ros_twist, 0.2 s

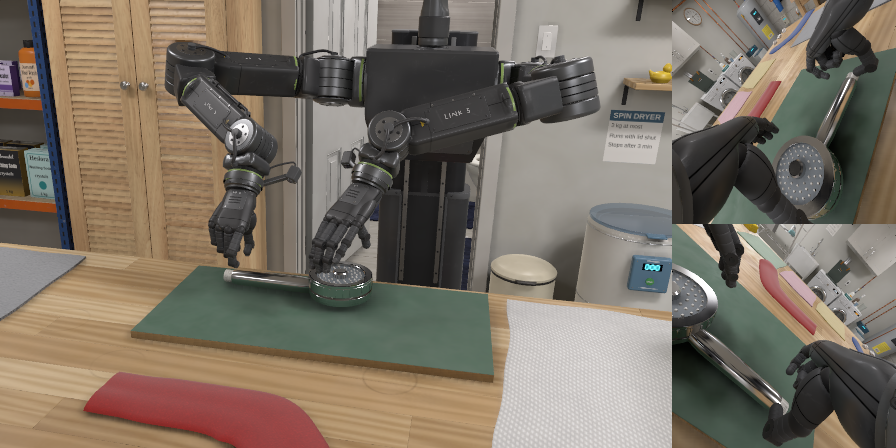R 536 -279 52, 0 0 -100, 100 -5 0, 25, tips 13 13 91, 14 65 92, 6 37 60, -9 34 53, -18 33 48. L 543 -113 79, 0 0 -100, -86 51 0, 81, tips 12 22 97, 18 -101 97, 3 -101 99, -10 -101 96, -23 -96 80. Camera 1423 20 446, -93 -15 -33, -17 99 2

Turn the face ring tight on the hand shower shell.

right_twist: {linear: {x: -0.046, y: -0.047, z: 0.163}, angular: {x: 0.00, y: 0.00, z: 0.00}}
right_gripper: {position: 0.024}
right_thumb: {thumb_x: 0.000, thumb_y: 0.000, thumb_z: 0.000}
right_index: {index_x: 0.000, index_y: 0.000, index_z: 0.000}
right_middle: {middle_x: 0.000, middle_y: 0.000, middle_z: 0.000}
right_ring: {ring_x: 0.000, ring_y: 0.001, ring_z: 0.006}
right_little: {little_x: 0.000, little_y: 0.000, little_z: 0.000}
left_twist: {linear: {x: -0.049, y: 0.049, z: 0.163}, angular: {x: 0.00, y: 0.00, z: -0.12}}
left_gripper: {position: 0.081}
left_thumb: {thumb_x: 0.000, thumb_y: 0.000, thumb_z: 0.000}
left_index: {index_x: 0.000, index_y: 0.000, index_z: 0.000}
left_middle: {middle_x: 0.000, middle_y: 0.000, middle_z: 0.000}
left_ring: {ring_x: 0.000, ring_y: 0.000, ring_z: 0.000}
left_little: {little_x: -0.003, little_y: -0.006, little_z: 0.001}
